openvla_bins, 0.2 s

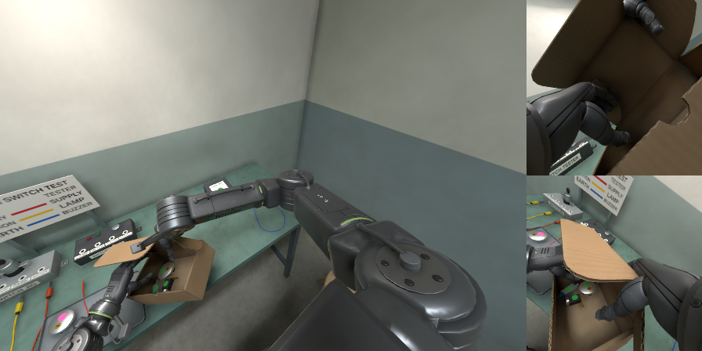R -273 208 503, -7 89 45, -69 -38 62, 67, tips 14 6 106, 17 88 104, 3 82 105, -10 78 102, -23 79 90. L -363 285 555, 24 0 97, 13 99 -3, 48, tips 12 -9 105, 19 -71 105, 3 -69 105, -11 -70 102, -23 -71 92. Base. Camera 1503, 0 -77 -64

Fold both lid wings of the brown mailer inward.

128 128 128 128 128 128 174 128 122 128 128 130 128 128 129 128 128 128 128 128 128 128 125 130 123 128 128 128 156 128 128 128 127 129 128 128 128 128 128 128 128 128 128 128 128 128 128
